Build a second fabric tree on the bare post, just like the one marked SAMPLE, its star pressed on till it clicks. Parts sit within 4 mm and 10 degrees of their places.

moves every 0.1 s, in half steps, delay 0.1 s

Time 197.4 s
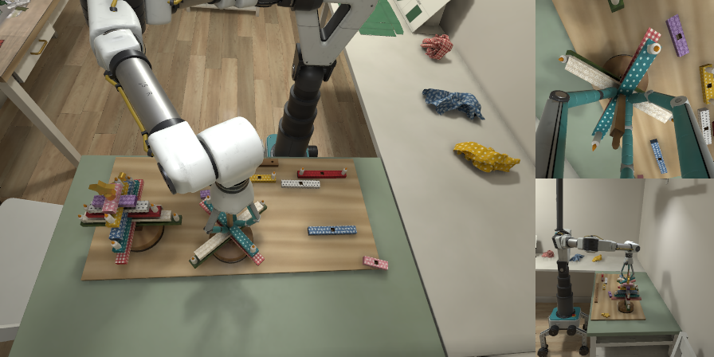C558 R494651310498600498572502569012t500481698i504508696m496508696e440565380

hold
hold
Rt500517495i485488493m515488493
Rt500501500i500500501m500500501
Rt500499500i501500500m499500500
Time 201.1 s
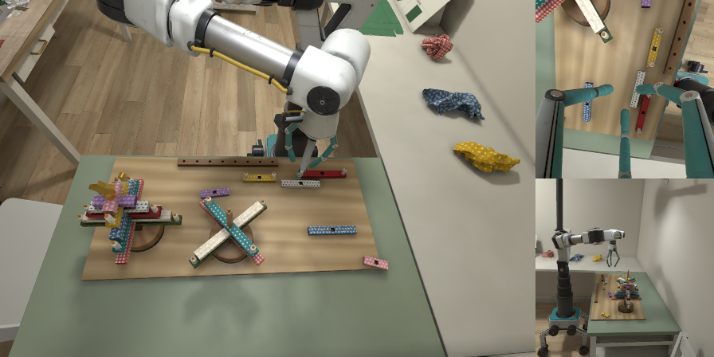C558 R540638347499600499524501597042t500473700i523514700m476514700e458555369

R606604590503462497500
R594610579501466499500
R579612569500472497500e583556457
R559604552500480497500e564552469
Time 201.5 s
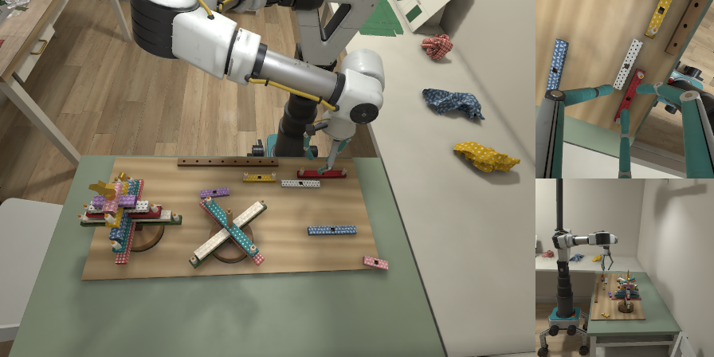C558 R556655361499600500503500600042t500473700i523514700m476514700e473563360

R537588534500488497500
R519560518
R508534509
hold
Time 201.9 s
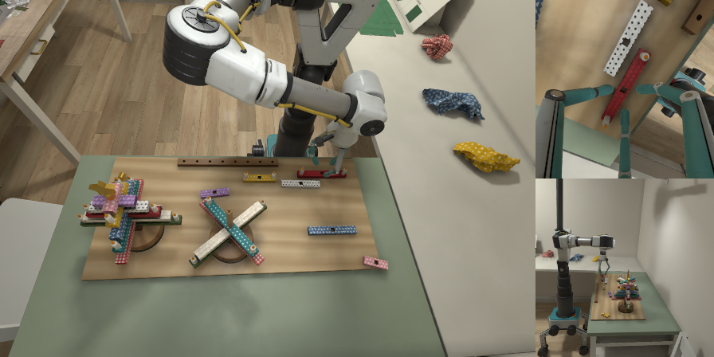C558 R562669367500600500496500600042t500473700i523514700m476514700e479569357

hold
hold
hold
R501514501500498500500
R501530504
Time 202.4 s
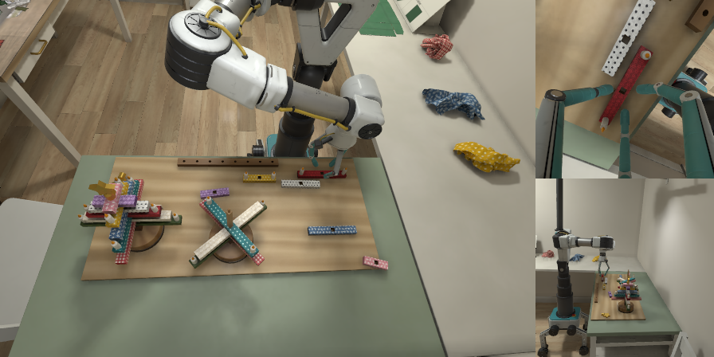C558 R562670367500600500496500600042t500473700i523514700m476514700e479570357

R501538504
R500534503
R501522501
hold
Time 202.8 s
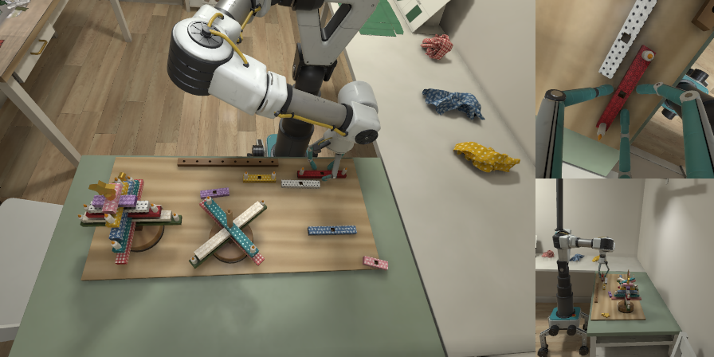C558 R562676367500600500495500600042t500473700i523514700m476514700e479574357

hold
hold
hold
Rt500505500i496497500m505497500
hold
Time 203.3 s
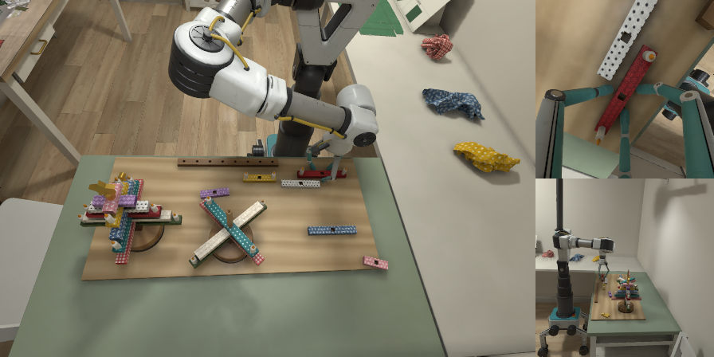C558 R562677367500600500495500600039t500474700i522513700m477513700e480574357

Rt500505500i496497500m505497500
Rt500505500i496497500m505497500
Rt500501500i496497500m505497500
Ri500499500m505497500
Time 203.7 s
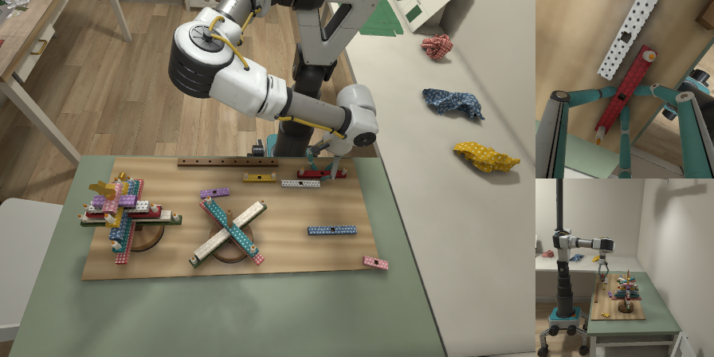C558 R562677367500600500495500600028t500478700i518511700m483511700e480574357

R501498501m505496499
Rm505496499
Rm505496500
Rt500507498i492496498m507495497
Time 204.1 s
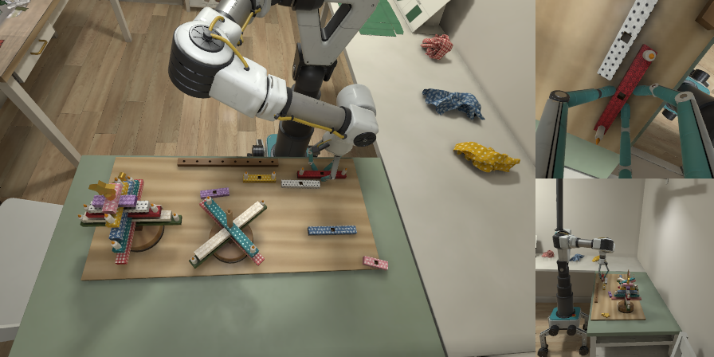C558 R562677367500600500495500600027t500477700i518510700m487509700e480574357

Rt500521493i476487491m521486490
Rt500532487i464479482m534478480
R501488501t500536485i470478483m531474480
R500470500i477478485m529476481
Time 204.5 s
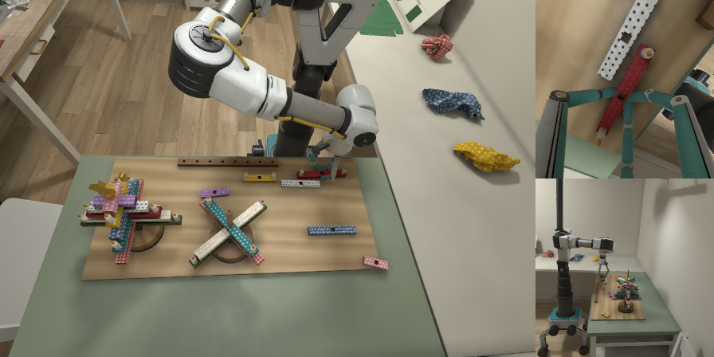C558 R562677367500600500495500600012t500481698i505508696m498508696e480574357

R494442497500498500500t500533487i471478482m530476481
R485414489500494500500t500532487
R470394479499490501500
R453380464500486500500e432434535
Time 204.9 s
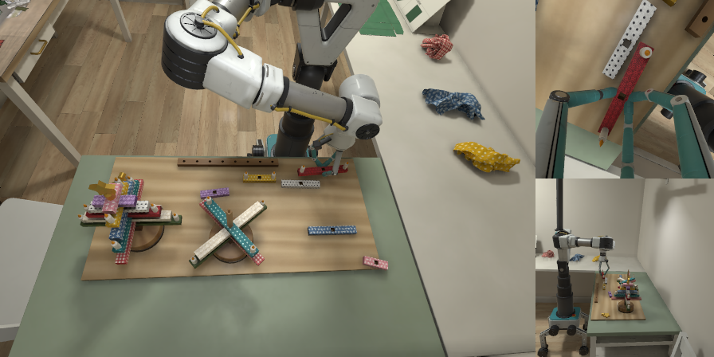C558 R560665365500600500492500600012t500481698i506508696m499508696e475568359

R436376450500482500500
R423378440500478500500
R414388433500474500500
R408396427499472501500
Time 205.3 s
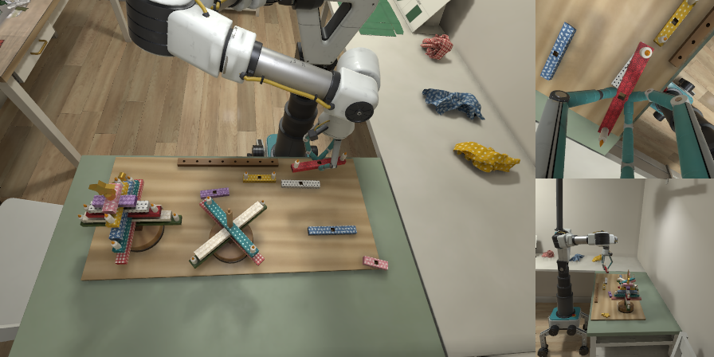C558 R548646356501600500481501598012t500481698i506508696m499508696e461558366

R403404424499472501500
R399410419499470501500
R395416418499470501500
R392424415499468501500
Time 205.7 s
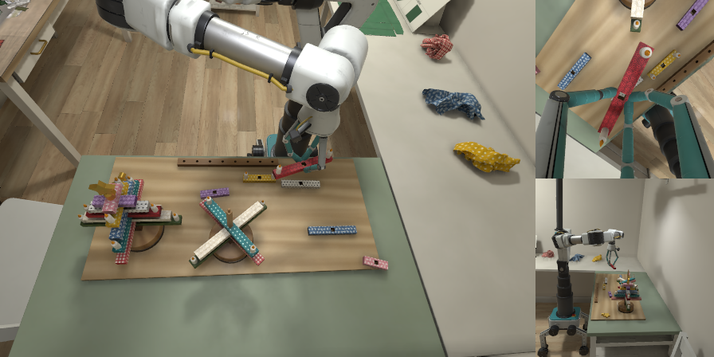C558 R532631342501600499465501594012t500481698i506508696m499508696e449556375

R391430413499468501500
R386436411499466501500
R385446410499466501500e467496533
R382454407497466500500
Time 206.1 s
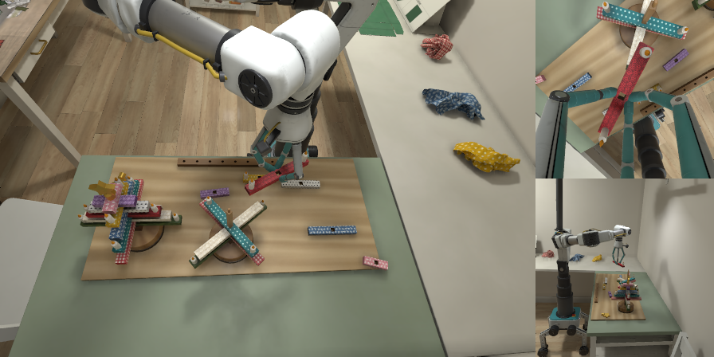C558 R514621327502600499448502586012t500481698i506508696m499508696e442555381

R386470411497468500500
R396488419497470500500
R416508435499474501500
R444526456497482503500
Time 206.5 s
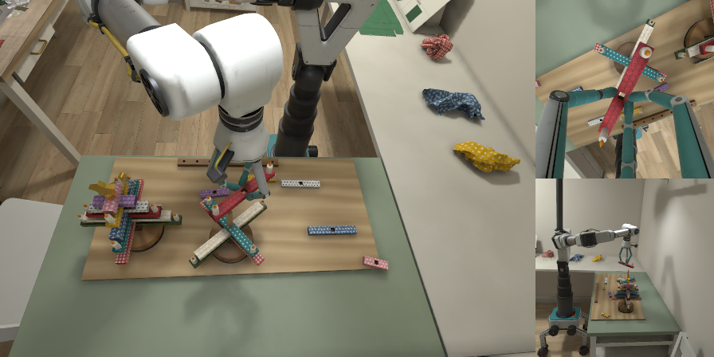C558 R496618313503600499434502575012t500481698i506508696m499508696e439557383

R470528476497490503500
hold
R497508500
hold
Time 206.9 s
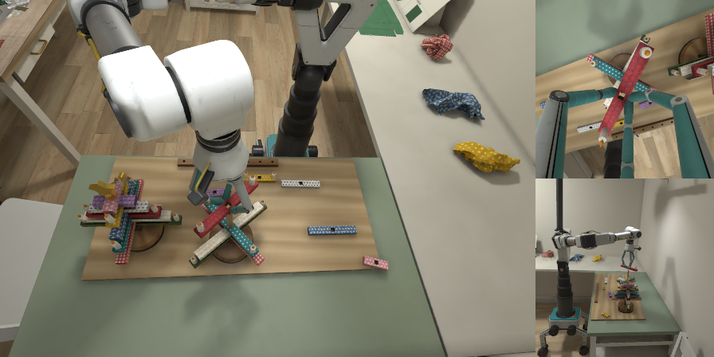C558 R492622310502600498431502573012t500481698i506508696m499508696e439558383

hold
hold
R503504503501510499500
R506514503503518497500
R506522503503518497500
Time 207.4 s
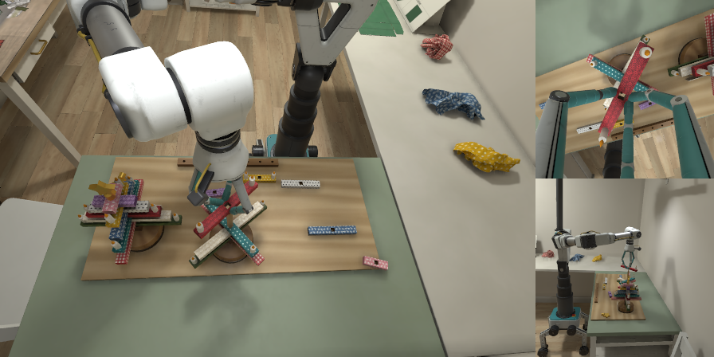C558 R492622310502600498433503574012t500481698i506508696m499508696e439559383

R506522503
R503516503
hold
hold
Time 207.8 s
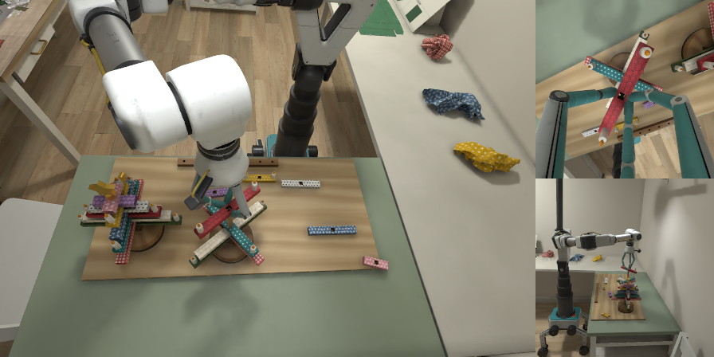C558 R492626310503600499438502578012t500481698i506508696m499508696e439560383

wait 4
R503498503
R503502503
R503506503
R503506503
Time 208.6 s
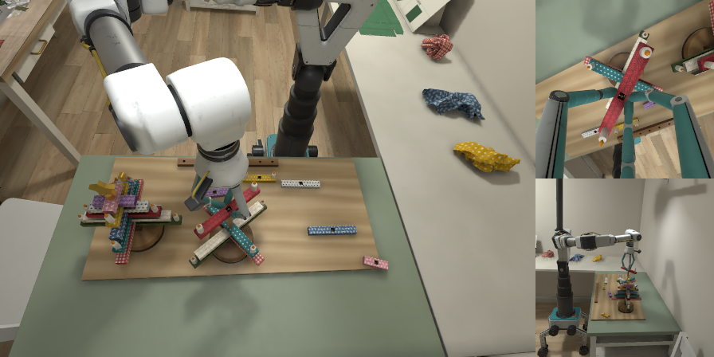C558 R492627310503600499438502578012t500481698i506508696m499508696e438561383

hold
hold
hold
R503514503
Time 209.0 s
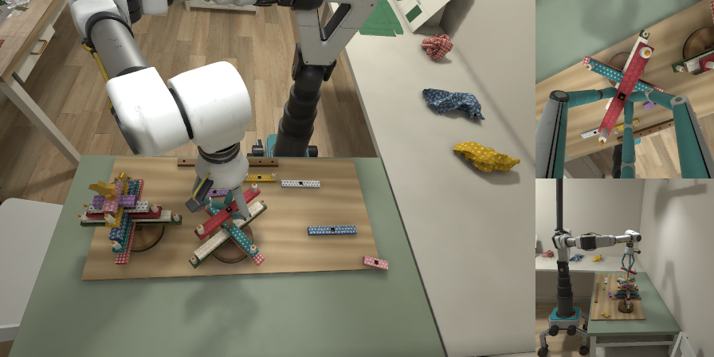C558 R492628310503600499438502578012t500481698i506508696m499508696e438561383

R503534503
R503558503
R501572501e494526500
R501576501e494526503
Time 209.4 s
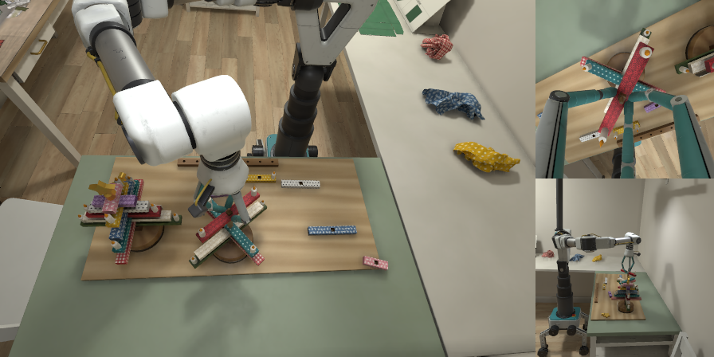C558 R492636310503600500438502578012t500481698i506508696m499508696e438564383

R503570503
R501556504
R503538503
R503520503
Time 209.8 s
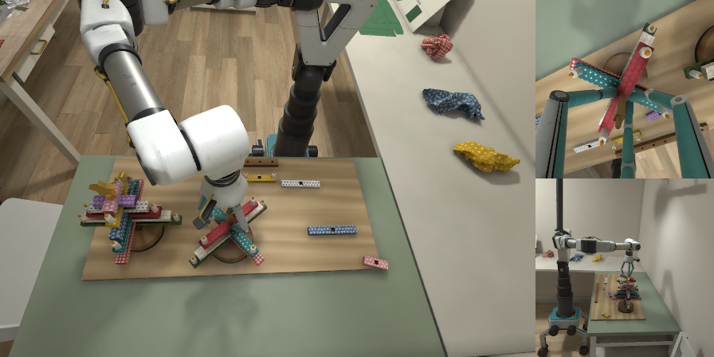C558 R492646310503600500438502578012t500481698i506508696m499508696e438567383

R503508503
hold
hold
hold
Rt500517495i484489493m515487492
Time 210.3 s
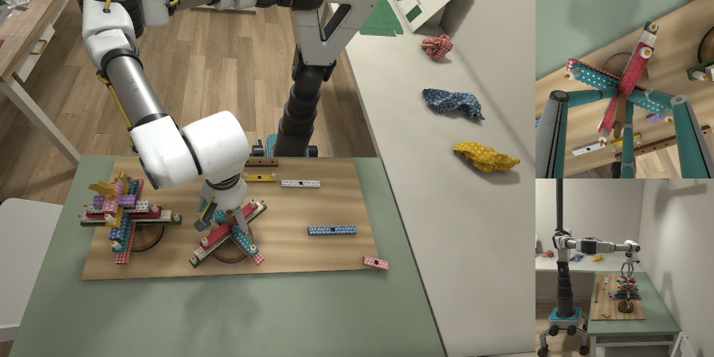C558 R492647310503600499438502578012t500481698i506508696m499508696e438568383

Rt500499500i500500501m500500501
Ri501500500m499500500
Rt500499499i501500499m499500499
Rt500500499i501500499m499500499
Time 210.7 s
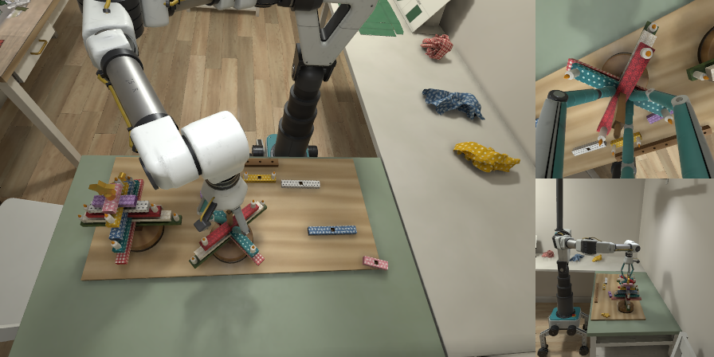C558 R492647310503600499438502578017t500477698i508509697m497510697e438568383

Rt500499500i502500500m498501500
Rt500493501i512505502m486505502
Rt500490501i516505502m479505502
Rt500494501i511503502m485503502
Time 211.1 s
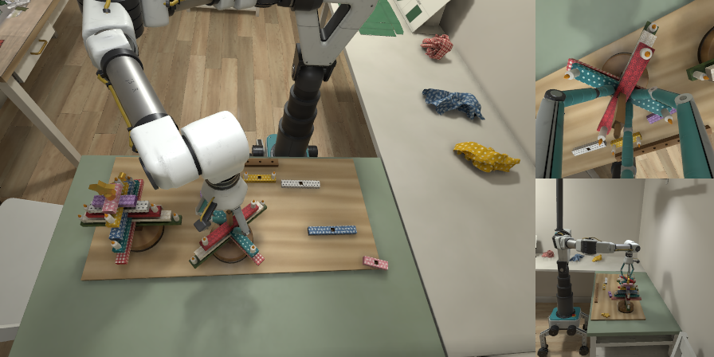C558 R492647310503600499438502578037t500470699i519513698m483514698e438568383

Rt500500501m494500501
R500498500t500504501
R496498498t500504500m500499500
R493498501i501500500
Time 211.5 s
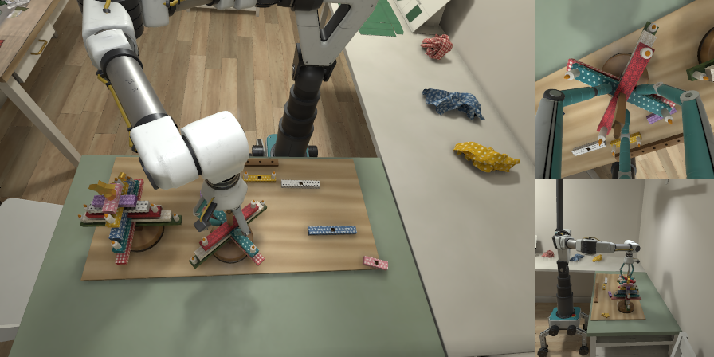C558 R492647310503600499438502578042t500472700i523514699m477514699e438568383

R488498508m499500500
R488498514
hold
R501496504
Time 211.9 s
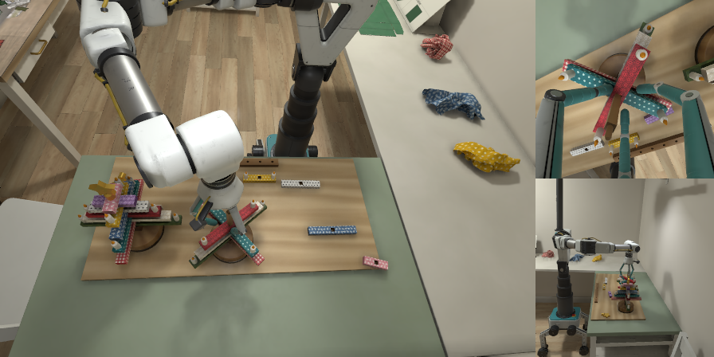C558 R490647311503600499438503578043t500471700i524514699m476514699e436568384

R509492495
R510480491
R509460492t500502499
R507430496t500501500
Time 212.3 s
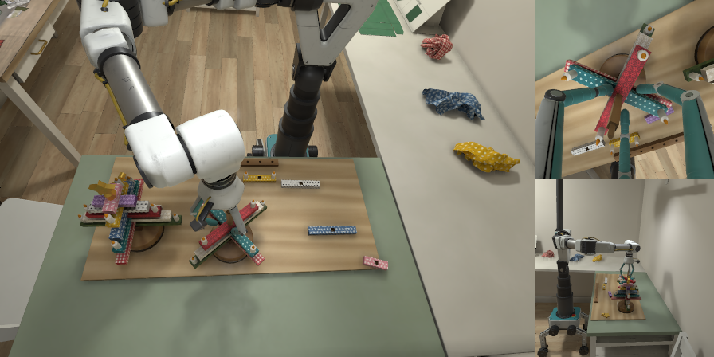C558 R491645310503600500438502578042t500473699i524514699m476514699e437567383

R506400500
R506380503t500499500
R508376503e510450502
R529394506500506500500e519458491
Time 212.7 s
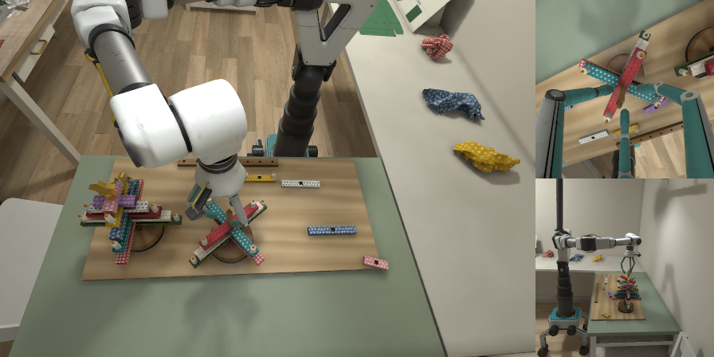C558 R492628310503600499438503578042t500472699i524514699m476514699e438561383

R560426510501514501500e528464483
R600466514501524501500
R631502518501532501500
R650532522501536501500
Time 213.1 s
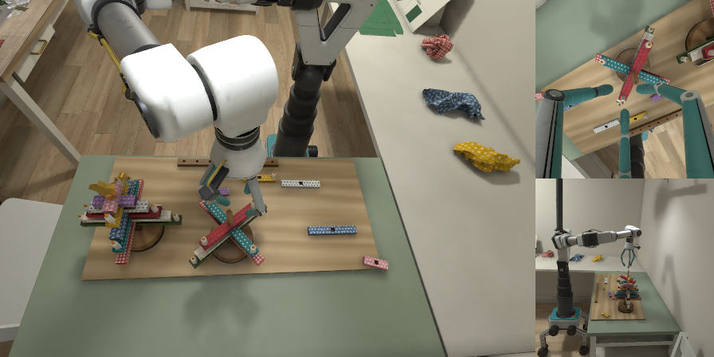C558 R504620311503600499447502585042t500472699i524514699m476514699e445556378

R656554522501536501500
R655570524501536501500e582510438
R650580522501536501500
R646588521501536501500
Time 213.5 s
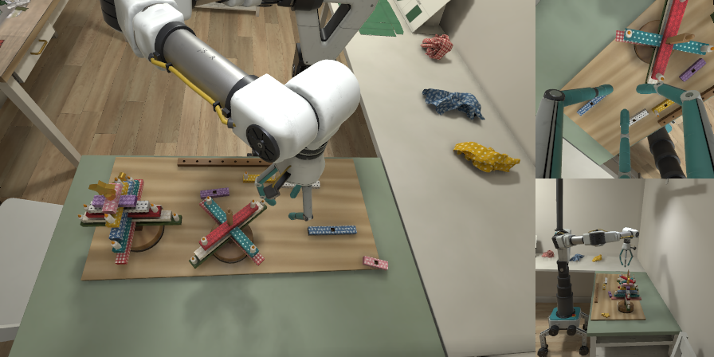C558 R529630314501600500465500594042t500472699i524514699m476514699e458557368

R641594520500534500500
R635604520500532500500
R627612520500530500500
R611618518500528500500
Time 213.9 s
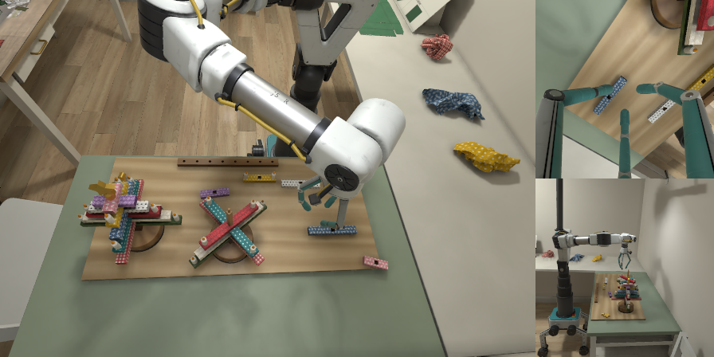C558 R551647317500600500483499599042t500472699i524514699m476514699e474563360

R593620515500522500500
R566608510497516500500
R541588509499510499500
R521560505
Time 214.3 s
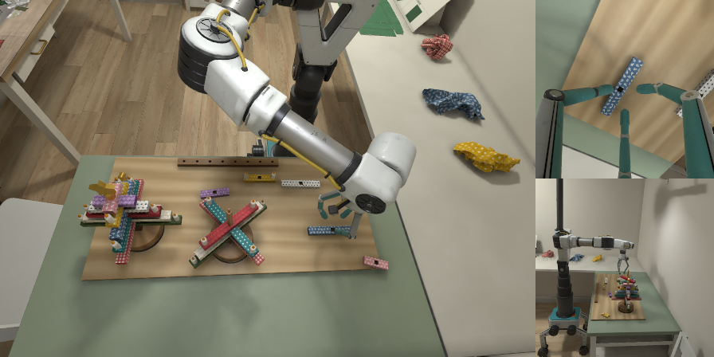C558 R564665319499600501494499600042t500472699i524514699m476514699e485572355

R510534505
hold
hold
hold
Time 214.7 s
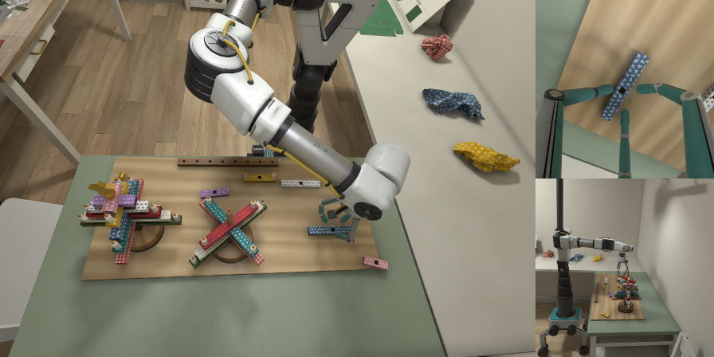C558 R565670319500600501495499600042t500472699i524514699m476514699e486575355

R500498503
hold
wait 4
R500514503
R500528503e504512499
